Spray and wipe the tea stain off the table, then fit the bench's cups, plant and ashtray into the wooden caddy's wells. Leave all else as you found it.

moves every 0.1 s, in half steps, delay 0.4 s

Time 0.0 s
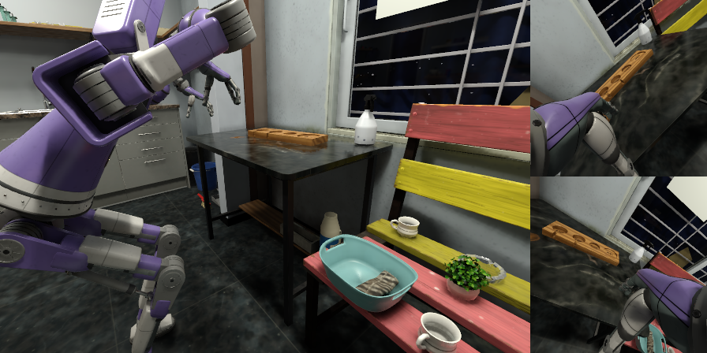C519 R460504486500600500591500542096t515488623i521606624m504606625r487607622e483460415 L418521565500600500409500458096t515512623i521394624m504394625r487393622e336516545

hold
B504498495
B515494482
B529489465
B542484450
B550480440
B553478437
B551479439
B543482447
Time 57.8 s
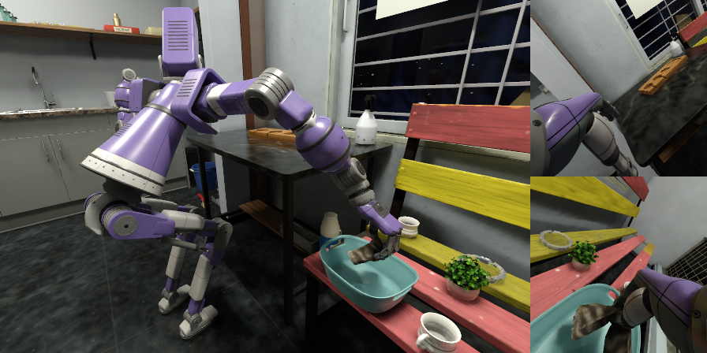C519 R575598390500600500569500428000t515539625i522551626m504550625r488547622e504498407 L361508612531594514415535460088t515505625i521402626m504402625r488401622e320538568

R500568500
R500572498
R500572500
R500572500
R500564500
R500556502
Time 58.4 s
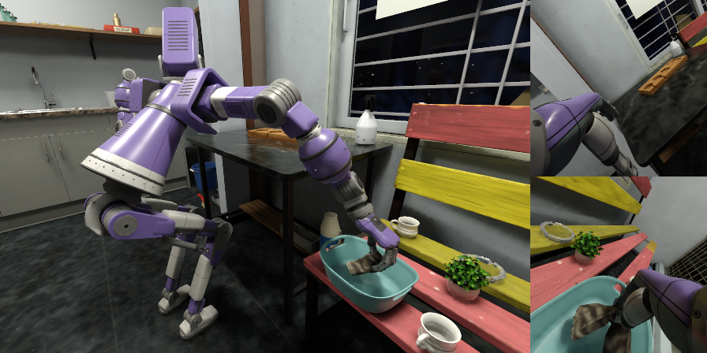C519 R575610390499600500569500428000t515539625i522551626m504550625r488547622e509504411 L361508612531594514415535460088t515505625i521402626m504402625r488401622e320538568

R500532500
R500510500
Rt504530486
hold
Ri497480491
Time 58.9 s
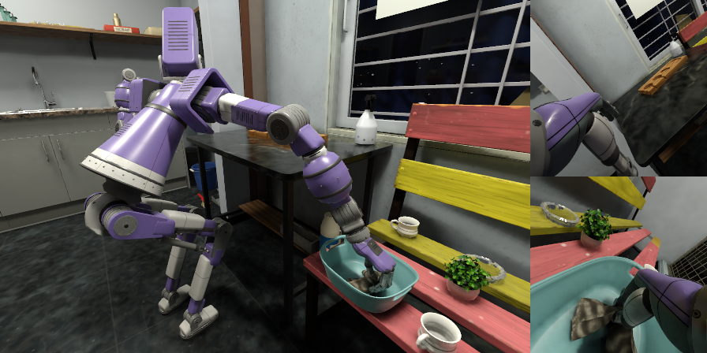C519 R575627390499600500569501428000t515539625i522551626m504550625r488547622e516518422 L361508612531594514415535460088t515505625i521402626m504402625r488401622e320538568

Rt503519492i498490496m501500498r499507501
Rt501497498i499509500m500515500r499519501
Rt501481500i500520501m500521501r499528501
Rt501477501i499523499m500517500r500519500
Rt500481501i500518499m500513500r501508498
Rt500493500i500508499r501504498
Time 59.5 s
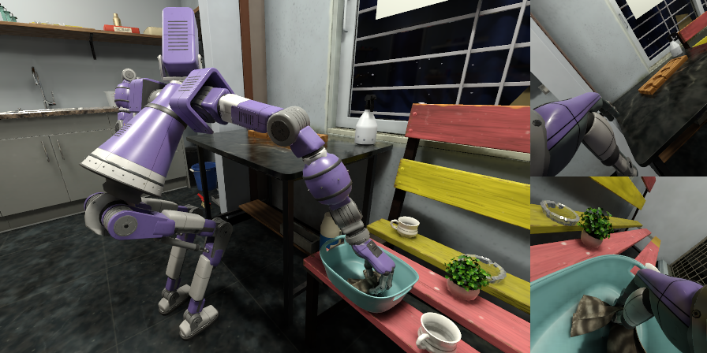C519 R575628390500600500569500428000t514539624i521552626m504552625r487551623e517519423 L361508612531594514415535460088t515505625i521402626m504402625r488401622e320538568

Ri500502500
hold
Rt500501500i500499500
R500496500t500499500i500501500m500502500r500502500
R502476498t500496500i500504500m500504500r500504500
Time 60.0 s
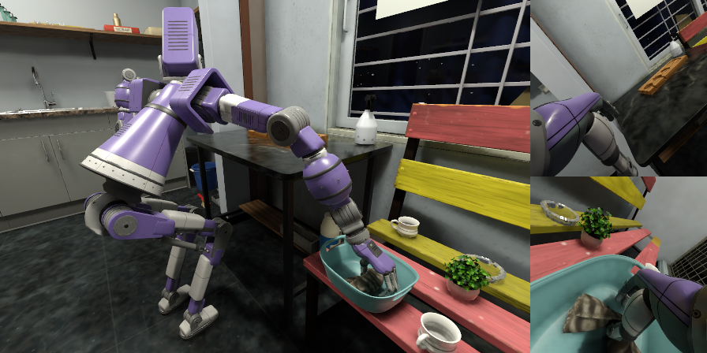C519 R575628390500600500569500428043t515518625i521576625m504575625r487574621e517519423 L361508612531594514415535460088t515505625i521402626m504402625r488401622e320538568

R502452498
R498432500i500502500
R498422502t500499500
R500416500
R500420500
R500430500
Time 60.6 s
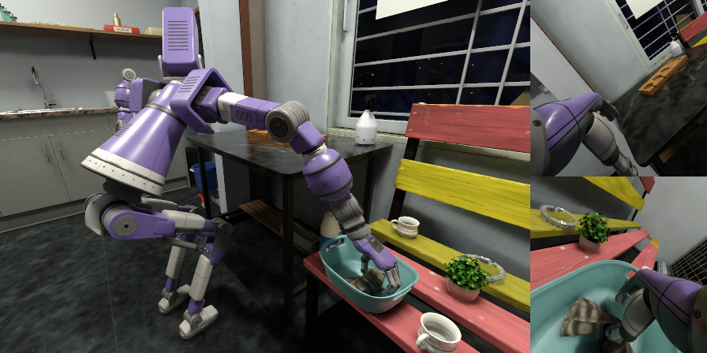C519 R576622390500600500569500428049t515515625i521579626m504579626r487579621e515515420 L361508612531594514415535460088t515505625i521402626m504402625r488401622e320538568

R500446500
R500470500
hold
hold
hold
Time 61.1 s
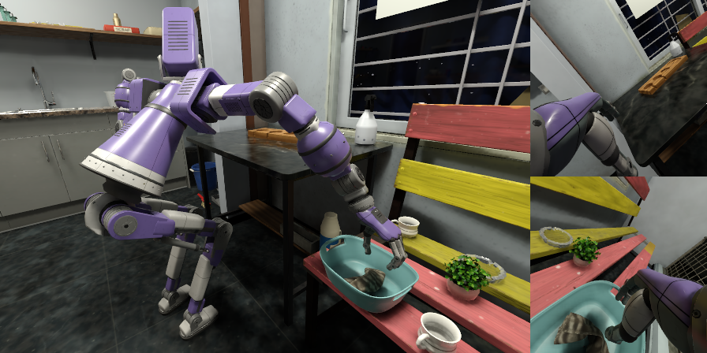C519 R575601390500600500569500428050t515514624i521579626m504580626r487580621e506499409 L361508612531594514415534460088t515505625i521402626m504402625r488401622e320538568

hold
hold
hold
R498502500
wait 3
B500498500
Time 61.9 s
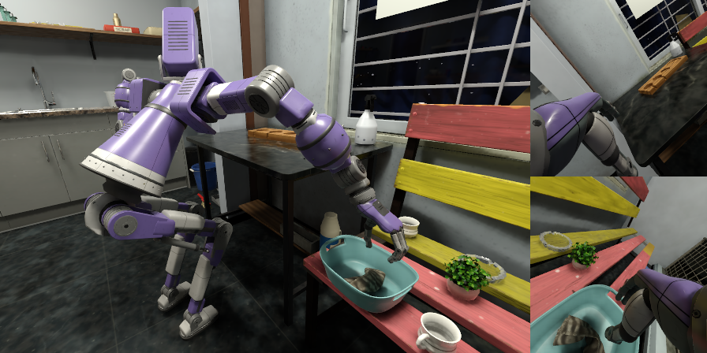C519 R575597390500600500569500428050t515514624i521579626m504580626r487580621e504497408 L361508612531594514415535460088t515505625i521402626m504402625r488401622e320538568

B499495500
B497489500
B495483500
B494478501
B494474501
B493471501
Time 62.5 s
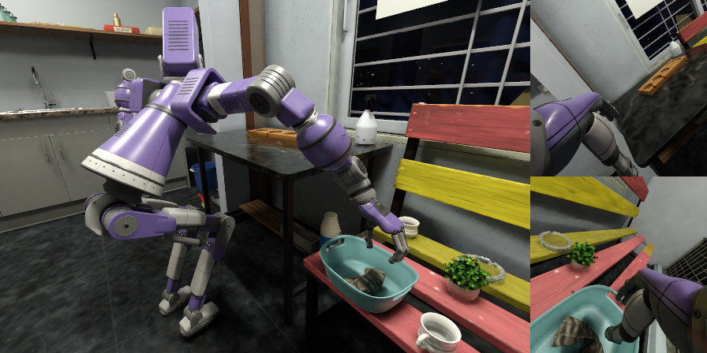C519 R576597389500600500569500428050t515514624i521579626m504580626r487580621e505497407 L361509611531594514415535460088t515505625i521402626m504402625r488401622e321538567

B492467501
B491465501
B491464501
B491465501
B491465501
